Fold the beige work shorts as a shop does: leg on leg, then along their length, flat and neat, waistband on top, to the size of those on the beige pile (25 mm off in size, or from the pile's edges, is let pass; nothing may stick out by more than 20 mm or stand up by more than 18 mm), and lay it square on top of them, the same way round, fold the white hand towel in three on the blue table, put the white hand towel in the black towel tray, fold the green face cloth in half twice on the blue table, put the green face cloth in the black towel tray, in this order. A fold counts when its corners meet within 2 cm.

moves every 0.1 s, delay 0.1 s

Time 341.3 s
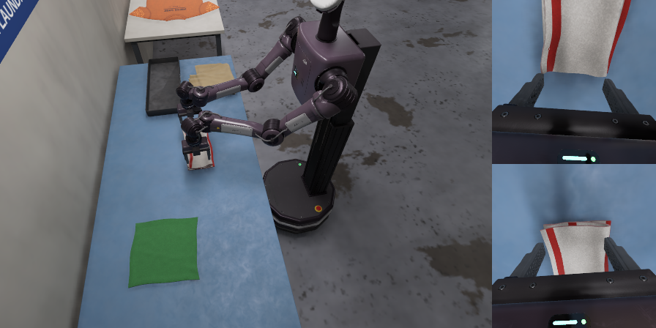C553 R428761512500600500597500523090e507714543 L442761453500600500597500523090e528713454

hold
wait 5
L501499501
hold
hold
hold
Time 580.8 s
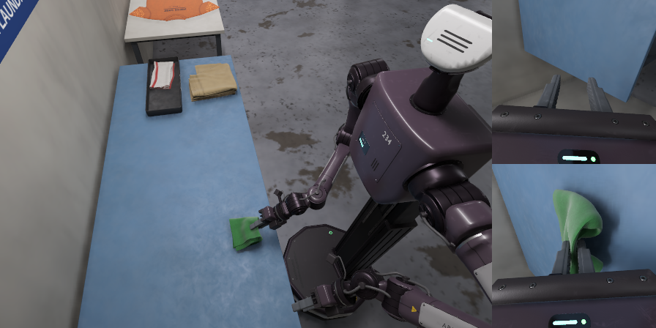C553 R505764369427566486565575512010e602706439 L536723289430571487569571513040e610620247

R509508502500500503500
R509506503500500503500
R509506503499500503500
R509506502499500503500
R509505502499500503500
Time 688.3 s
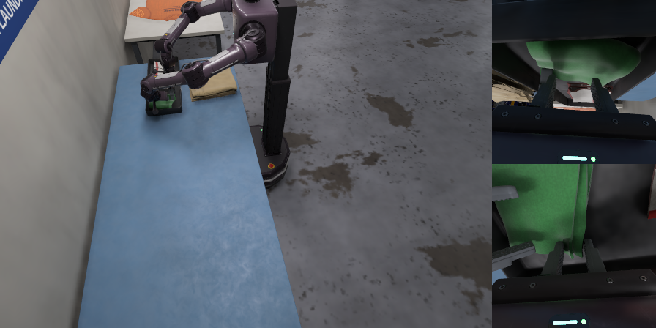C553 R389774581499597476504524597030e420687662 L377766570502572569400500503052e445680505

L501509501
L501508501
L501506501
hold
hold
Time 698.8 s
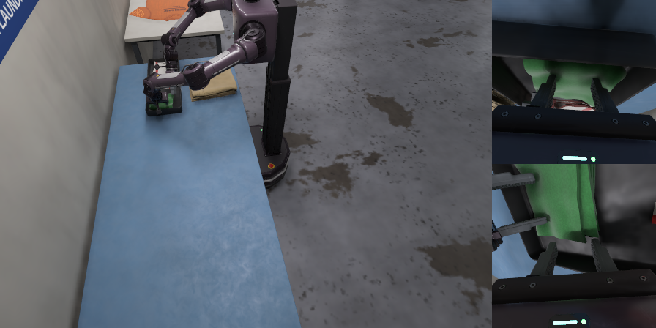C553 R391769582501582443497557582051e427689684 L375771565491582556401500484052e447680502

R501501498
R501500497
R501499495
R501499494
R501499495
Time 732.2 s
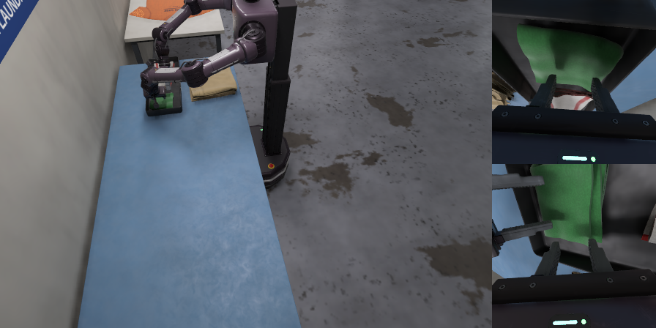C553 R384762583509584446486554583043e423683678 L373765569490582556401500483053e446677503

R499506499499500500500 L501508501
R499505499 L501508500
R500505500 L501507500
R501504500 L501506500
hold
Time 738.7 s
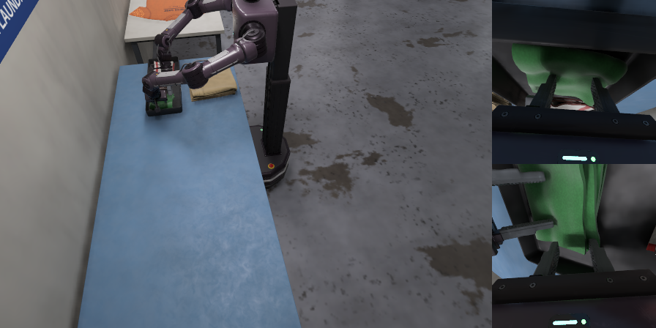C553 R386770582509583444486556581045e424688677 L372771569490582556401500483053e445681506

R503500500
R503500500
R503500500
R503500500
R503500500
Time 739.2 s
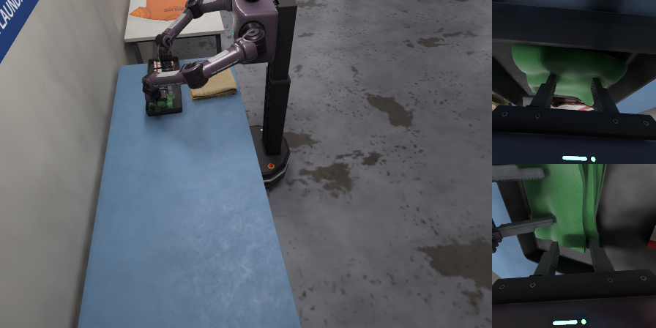C553 R387770582509583444486556581045e424688678 L372771569490582556401500483053e445681506

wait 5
R501499500
hold
R501498500
R501497500
R500497500
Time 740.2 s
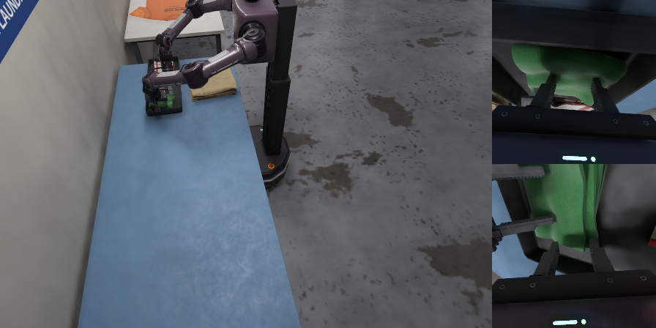C553 R387769582509583444486556581045e424688678 L373771569490582556401500483053e445681506

R500497501
R501496501
R501496501500501500500
R501495501
R501495501501501500500
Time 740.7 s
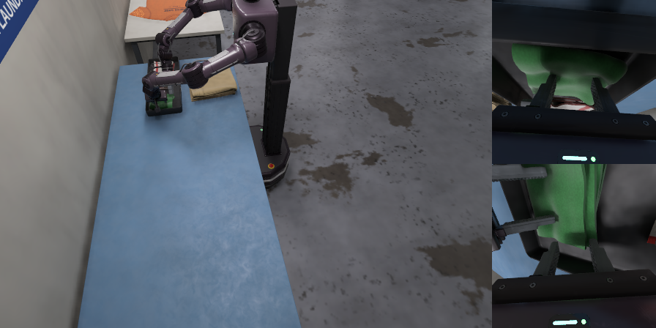C553 R387768583509583444487556582045e424687679 L373771569490582556401500483053e445681506

R500494502
R501494502500501500500
R501494502
R501494503500501500500
hold
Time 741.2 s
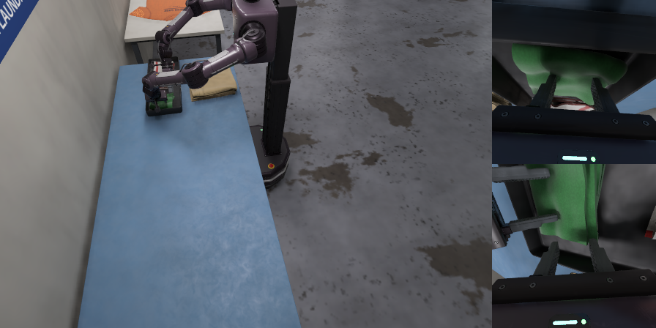C553 R387765584508583445489556582045e425686680 L373771569490582556401500483053e445681506

hold
hold
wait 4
R503500500500501500497
R504500500500502500496
R504500500
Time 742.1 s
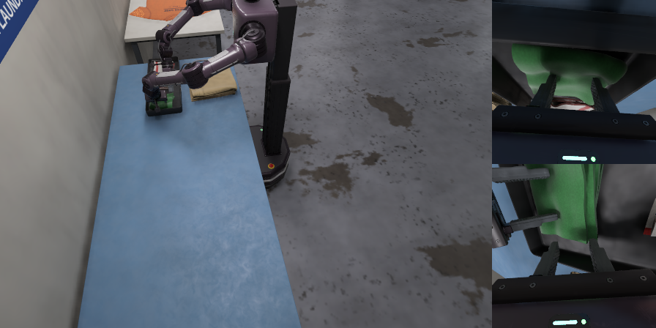C553 R388765584508583445490556582045e425686681 L372771569490582556401500483053e445681506

R504500501500501501500
R504500501500502501500
R505500501500502500496
R505501501500502500500
R505501501e500499501
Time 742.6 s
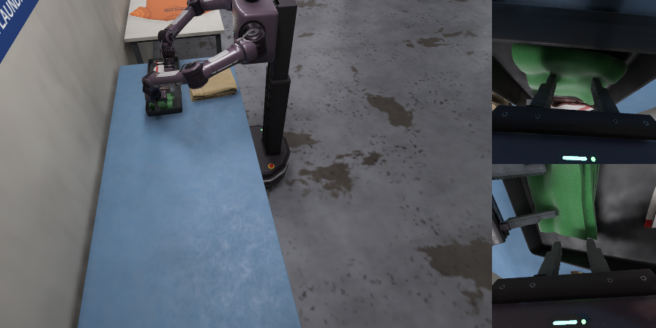C553 R390765584505583445492556583037e426687683 L372771569490582556401500483053e445681506

R505500501500501500500e500498501
R503500500 L501500500
R502500500500501500500
hold
hold
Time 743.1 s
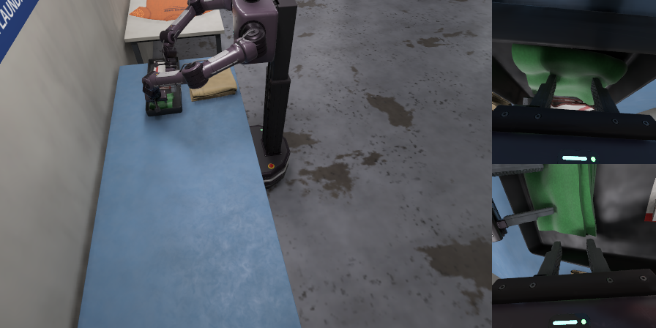C553 R391766585504583444494556583037e427687684 L372771569490582556401500483053e445681506

R503500498500500500496
R504500496501501500493
R504500495
R503500494501501500490
R503501494501501500500
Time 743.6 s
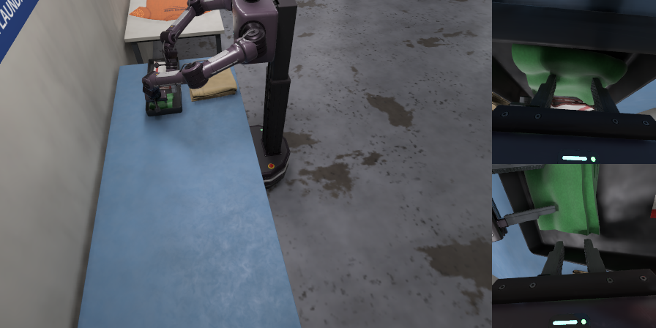C553 R392766583504584445495555583027e426687684 L372771569490582556401500483053e445681506

R503501495502501501500
R503502495
R503502494500501500500
R502502494
R502502494
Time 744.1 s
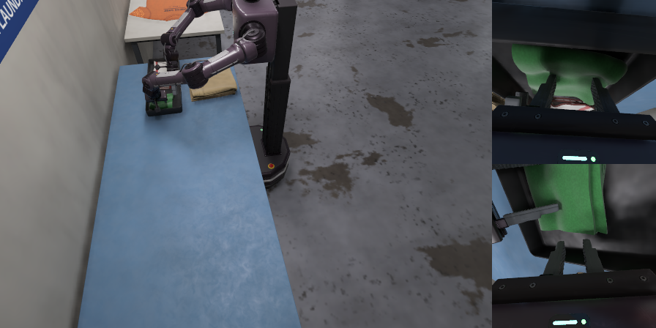C553 R393767580502585447496553584026e425688681 L372771569490582556401500483053e445681506

R502503495
R502504497
R501503498
R501503499
R500504499
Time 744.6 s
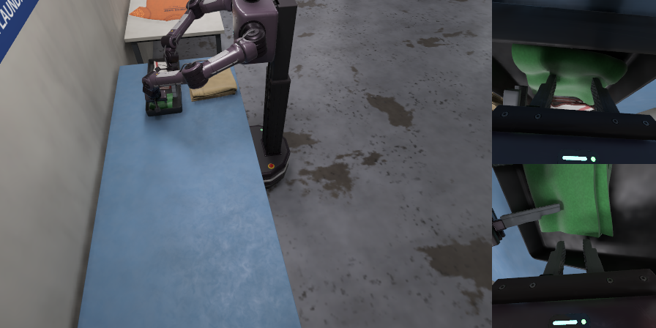C553 R393769577502584447496553584026e425689679 L372771569490582556401500483053e445681506

R500504500
R500502500
hold
R500500500
R499500500
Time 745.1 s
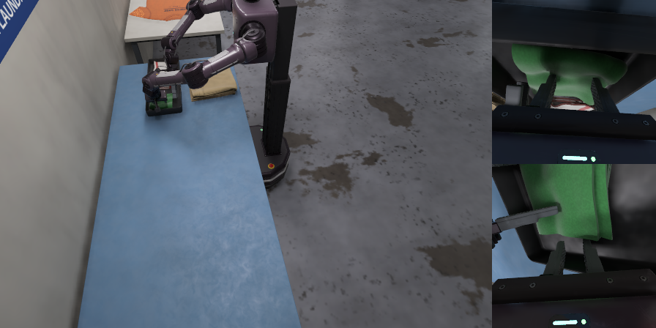C553 R393771577502584447496553584026e425690678 L372771569490582556401500483053e445681506

R499500500
R499499500
R498499500
R497499499
R498500499
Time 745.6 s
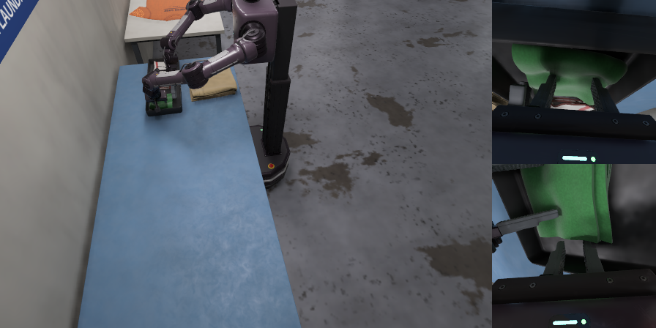C553 R392771577502585447496553584026e425690677 L372771569490582556401500483053e445681506

R499499500
R499499500
hold
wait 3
R501500501
R500500502
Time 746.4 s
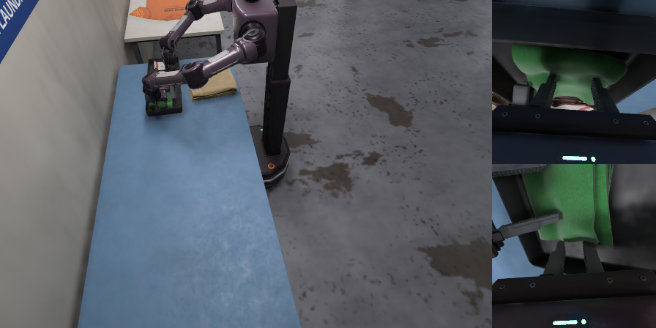C553 R391771577502584447496553584026e424690676 L372771569490582556401500483053e445681506

R500500502501500500500
hold
hold
R501500501
hold
R501501500
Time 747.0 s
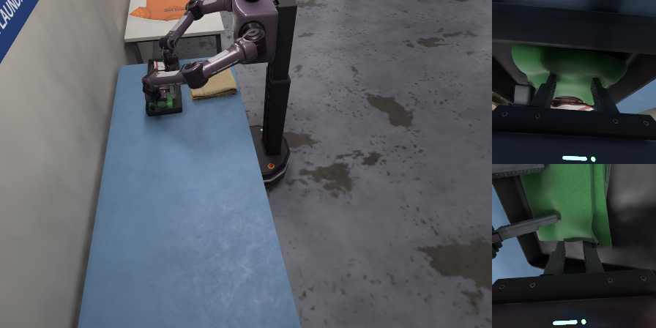C553 R390771577502585447496553585026e424690676 L372771569490582556401500483053e445681506

R501501500
R501501500
hold
R501501500
hold
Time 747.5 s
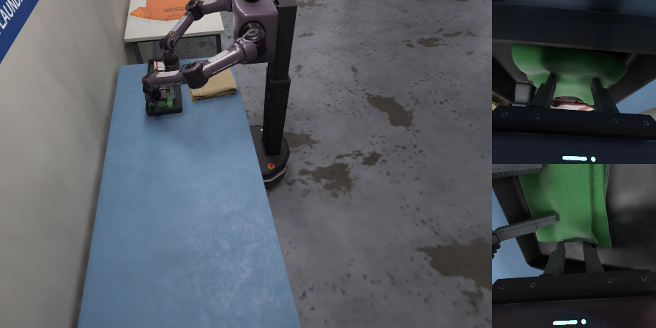C553 R390772577502585447496553585026e424690676 L372771569490582556401500483053e445681506

hold
hold
hold
hold
hold
hold
hold
R501501501
hold
R501501500
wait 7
R501501501
hold
hold
R501502501
R501502502
hold
R501501502
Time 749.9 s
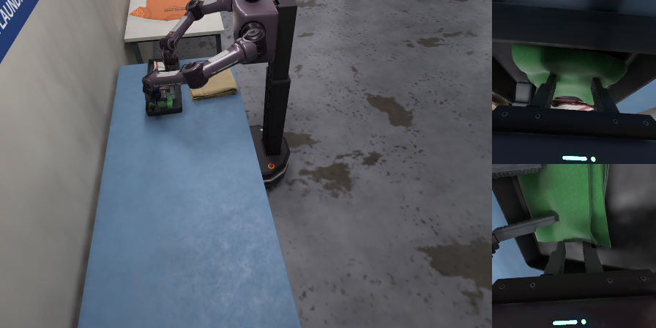C553 R390772578502585447496553585026e424690676 L373771569490582556401500483053e445681506

R501501503
R501501503
R501501503
R501502503
R501502503
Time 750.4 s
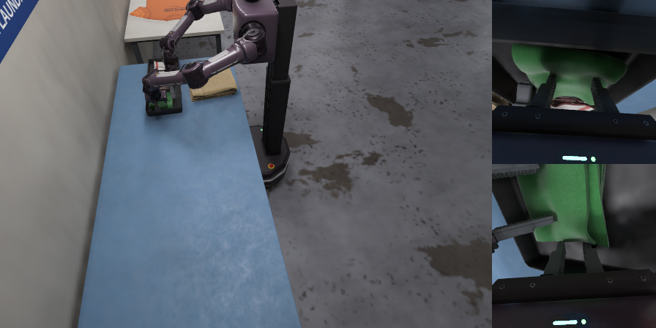C553 R390772579502585447496553585026e425690677 L372771569490582556401500483053e445681506

hold
R501501502
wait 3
R501502502
hold
R501501503
hold
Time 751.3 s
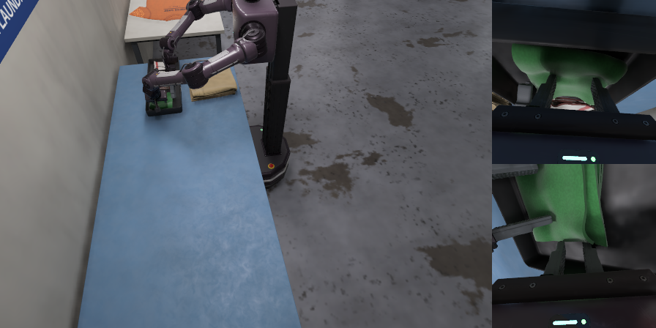C553 R390772579502585447496553585026e425690678 L373771569490582556401500483053e445681506

R501502503
R501502503
R500501503
R500501503
R501502503
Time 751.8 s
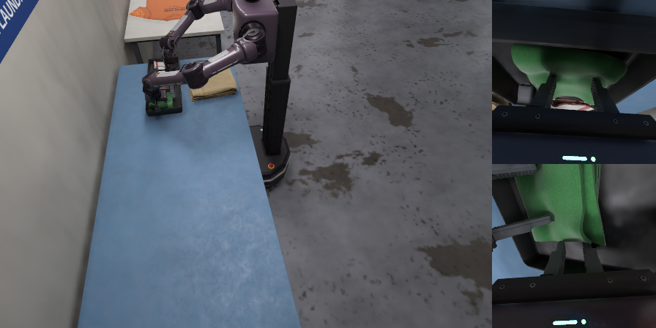C553 R390772580502585447496553585026e425690678 L373771569490582556401500483053e445681506

R501502503
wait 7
L501499500
hold
L500499500
L500498500
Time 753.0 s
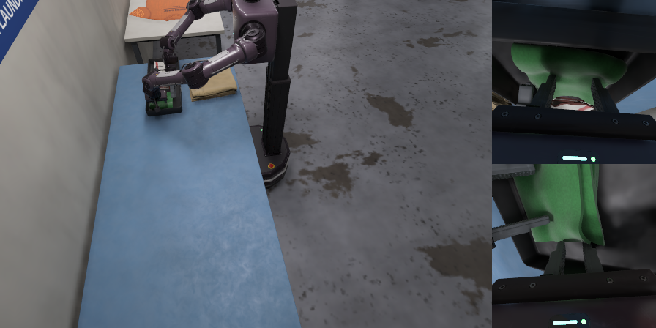C553 R390772580502585447496553585026e425690678 L373771569490582556401500483053e445681506

L501497500
L501497500
L501497500
L501496500
L501495499
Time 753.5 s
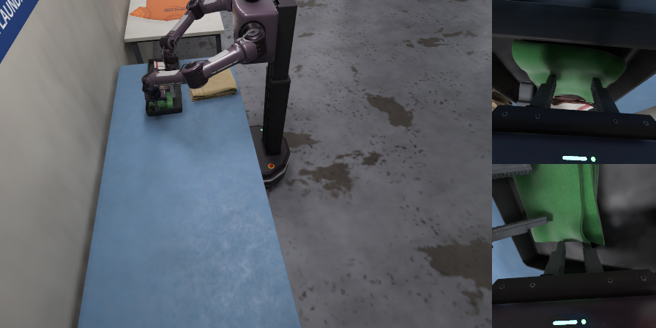C553 R390772580502585447496553585026e425690678 L372770569490582556401500483053e445681505

L501494499
L500493498
L500492498
L501492498501501500500
L501492498
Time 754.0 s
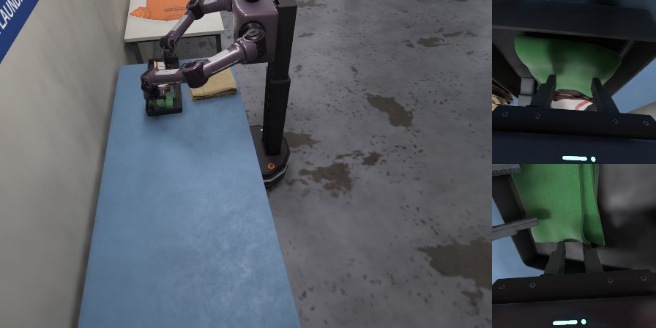C553 R390772580502585447496553585026e425690679 L372766568490582556401500483053e445679504

L501494499500500500500
hold
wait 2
R501500502
hold
R501499501
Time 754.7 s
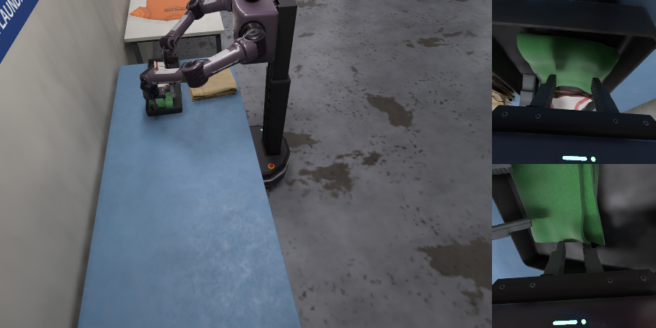C553 R390772581502585447496553585026e425690679 L372765568491582557401500484053e446678504

R501498501
R502497501
R502496500
R502496500
R502496500
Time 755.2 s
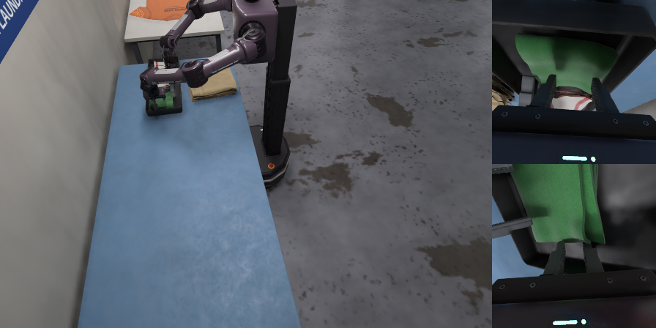C553 R390771581502585447496553585026e425689679 L372765568491582557401500484053e446678504

R503496501
R503496502
R503495502
R503495502
R503495504
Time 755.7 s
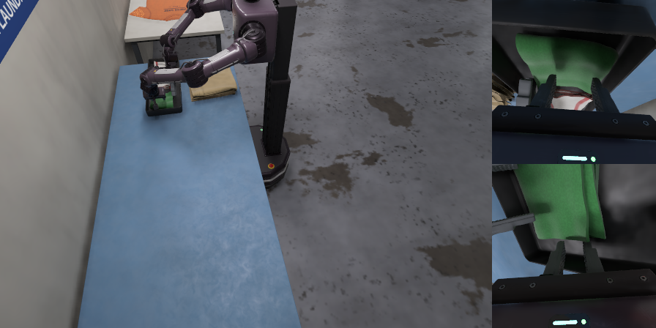C553 R391770581502585447496553585026e425689680 L372765568491582557401500484053e446678503

R503495505
R502495505
R501495505500499500500
R501495505
R501496504500498500500
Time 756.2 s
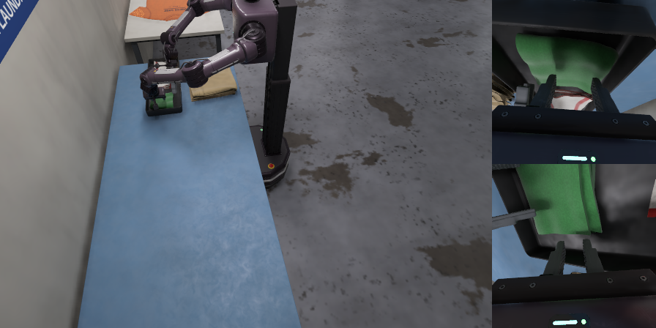C553 R392767584502585447496553585026e426687683 L372765568491582557401500484053e446678503

R500497505500498500500
R500497505500498500500
hold
R501499501
hold
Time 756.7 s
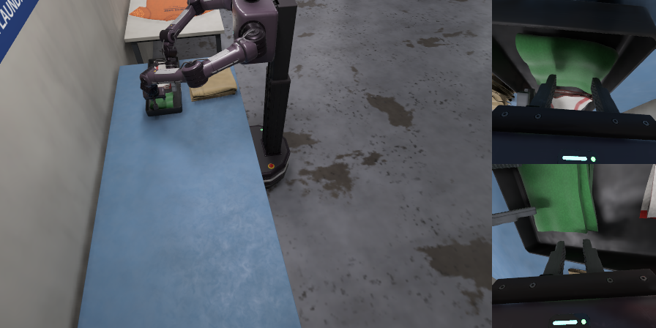C553 R392766586504585447493553585026e426686684 L372765568491582557401500484053e446678504

hold
hold
R501495501503500501500
R501490502506500503503
R502486502509500504500
R503486503510500505500
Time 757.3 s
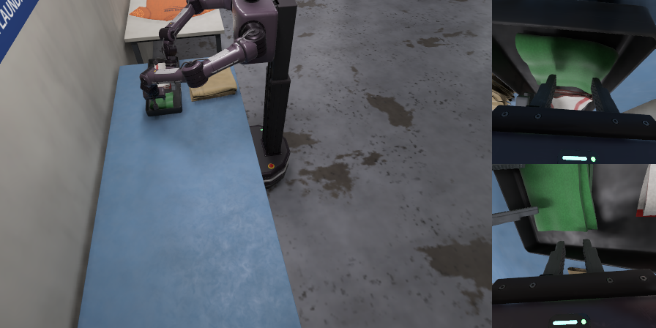C553 R392763587502588453492547588026e426684684 L372765568491582557401500484053e446678504

R504487503511500505500
R506489504511499505500
R509490503511499506500
R511492504510499508500
R515493504508498509500e495488490
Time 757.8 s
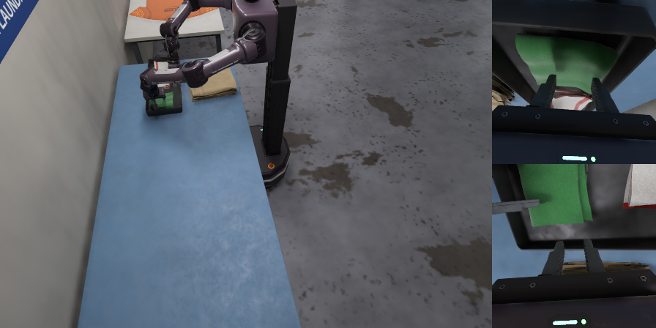C553 R394757588494595470488529595029e422678678 L372765568491582557401500484053e446678504

R518495504507497508500e496490491
R518497503507498507500e496495491 L501499500
R516498502505499505500e497498492
R510499502503499503500e498499496
R504499501e499500498
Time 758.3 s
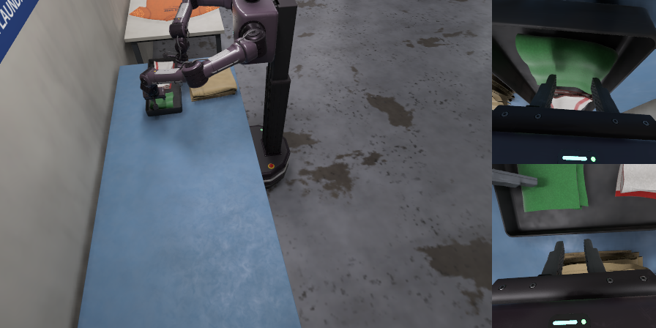C553 R403755590481596482481514597029e420674674 L372765568491582557401500484053e446678504

hold
hold
R501496501500500500504 L502495500
R501492501500500500510 L502490500500500500503
R502489501 L502487499
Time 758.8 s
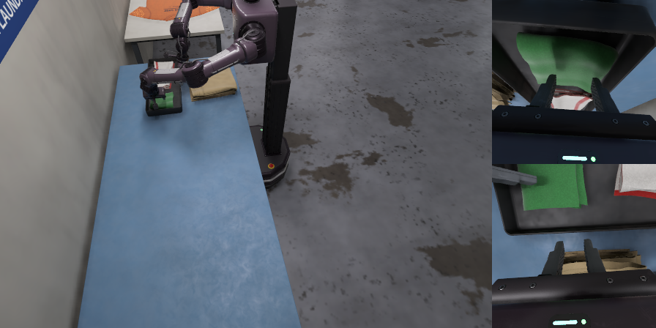C553 R403754590480596483481513597029e420673674 L372764568491582557401500484053e446678503

R503488502500500500516e499488501 L502486498500500500504
R503487503e498482499 L502483497e499489499
R502485503500500500508e499481501 L503482496500500500506
R503483504e500484502 L504481495
R504483504500500500508e501483502 L505480494500500500503
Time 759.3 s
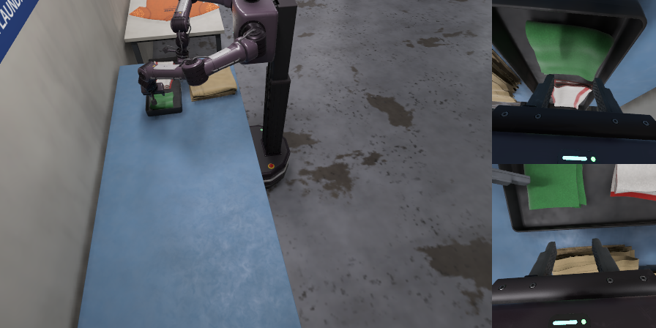C553 R404747591480596483481514597053e420666675 L373755566491582557401500484059e447673500

R504481504e502483504 L505478493499500500500
R505481505500500499506e502484502 L506479491498500500506
R506480506501500498500e503479503 L508479489496500499500
R506479507501500498506e504476503 L510478486494500499506
R508480507500500498500e506477503 L513479484493500499500
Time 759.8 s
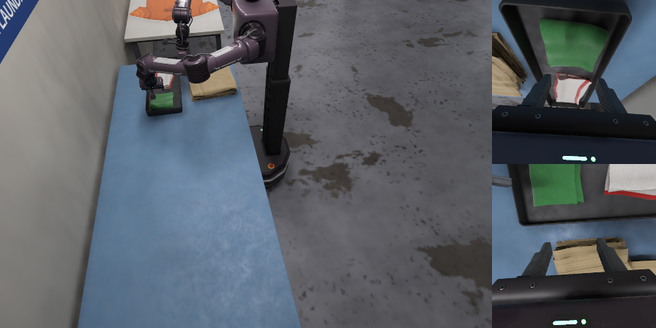C553 R406737594482597483481513597073e421656677 L376744560491584553401500484073e450666495

R509479507500500498506e507477505 L515478481492500498505
R510479508500500497500e509476505 L519479479492500498500
R510479509501500497505e509477506 L521478477492500499506
R511480509501500498500e508484506 L523479475492500499500
R511480508500500498505e508489508 L524480474493500498505
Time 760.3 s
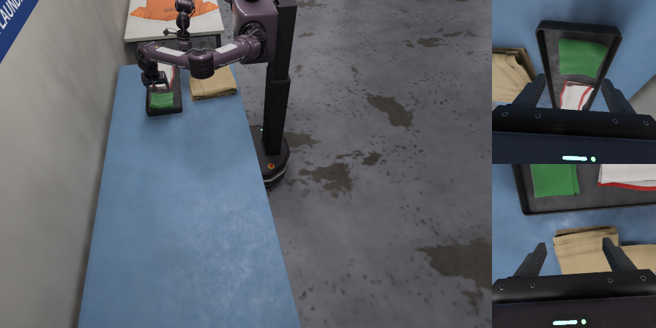C553 R410726598486598484481514597084e426642681 L384733550493591541401500483085e456657489

R511481508500500497500e509487508 L525482473493500498500
R511482509501500497505e510484507 L525482473493500498505
R511483509e509487507 L525483474494500499500e518483491
R511484509500500498503e508491508 L525485475494501499503e520479494
R510486508500500498500e509490507 L523486476494501499500e518478495
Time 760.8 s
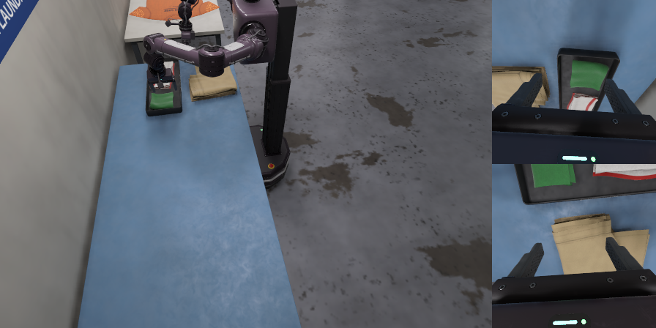C553 R416716602489598484482514597094e431635685 L397723535494595529401500483095e467649482

R510488508500500499503e510487505 L521488478495500499500e517484497
R508489507500500499500e509490504 L518489482496500499500
R507491505 L516492485497500499500
R504495503 L509495491498500499500e504495500
L503498498499500499503
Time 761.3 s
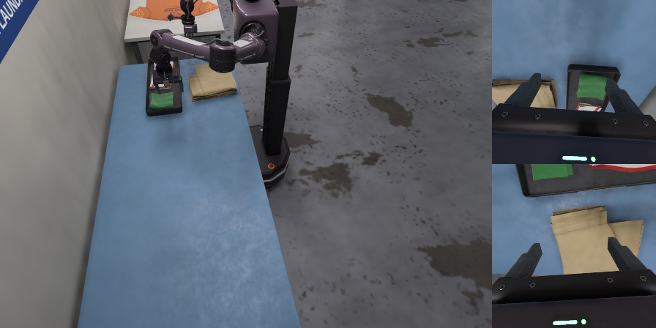C553 R421710606492598484482514597100e436630689 L408717523496598521401499483098e478642478

R500499501500500499500
hold
hold
hold
hold
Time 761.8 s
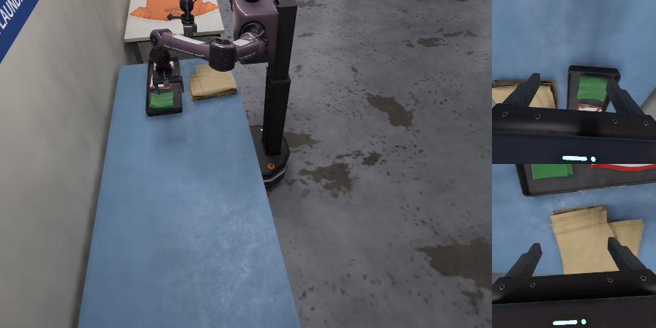C553 R420709606493598484482514597100e437630689 L408717523497598521401500483101e478641478

hold
R501500501
hold
hold
hold
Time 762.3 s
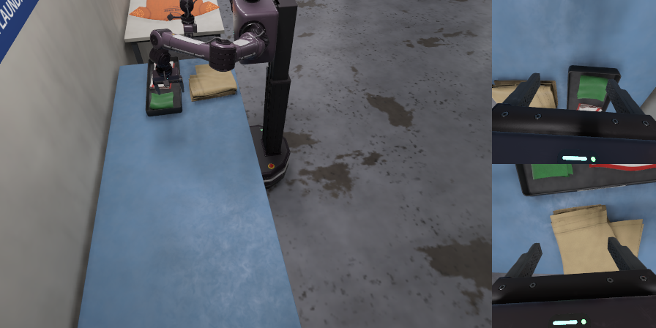C553 R420710606493598484482514597100e436630689 L408717523497598521401500483101e478641478

hold
R501499501
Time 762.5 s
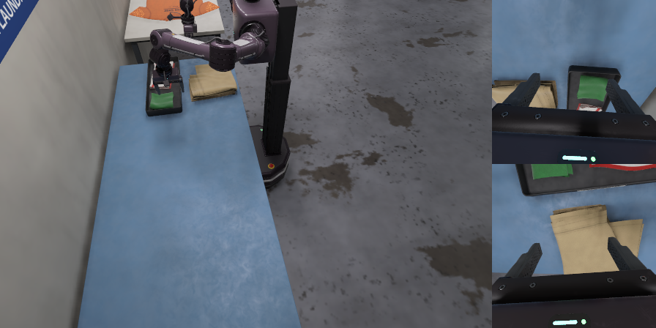C553 R420710606493598484482514597100e436630689 L408717523497598521401500483101e478641478

hold
hold
hold
hold
hold
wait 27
done
